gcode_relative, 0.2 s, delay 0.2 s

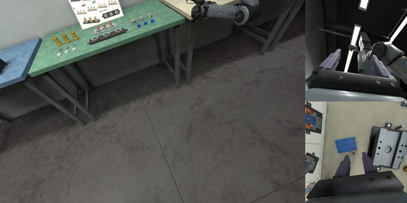R 666 -277 938, 9 -26 -96, -94 -34 0, 38. L 227 291 1115, -5 -21 98, -100 8 -4, 90. Base. Camera -649 905 1301, 61 -7 -79, -33 -93 -17

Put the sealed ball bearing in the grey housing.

T1 G91 G1 X2.6 Y0.8 Z-12.5
